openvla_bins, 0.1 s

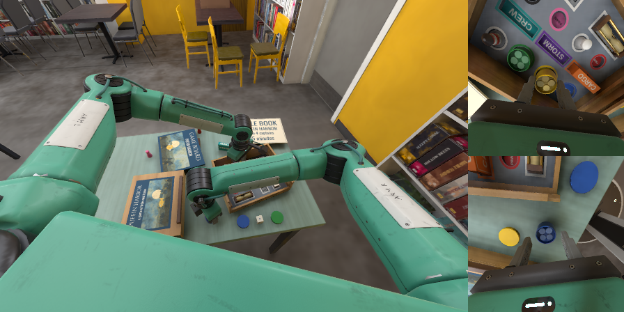R -86 204 599, 0 62 78, 60 62 -50, 57. L 24 35 732, 0 63 78, -62 61 -49, 41. Base. Camera 647, 0 -62 -78

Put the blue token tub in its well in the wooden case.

128 129 129 128 128 128 132 128 129 129 128 128 128 90 128 128 128
